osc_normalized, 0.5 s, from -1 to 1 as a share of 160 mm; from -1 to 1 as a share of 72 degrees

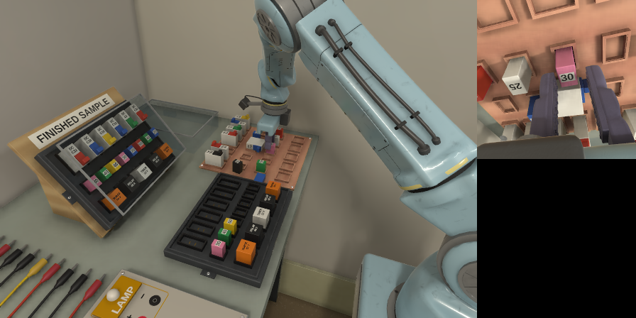R 456 -386 896, 0 0 -100, -1 100 0, 25. Base. Camera 265 350 1351, 30 -77 -57, -93 -37 1

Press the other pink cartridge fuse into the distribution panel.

[-0.011, 0.016, -0.059, -0.002, 0.003, -0.004, 0.43, 0.000, 0.000, 0.000]
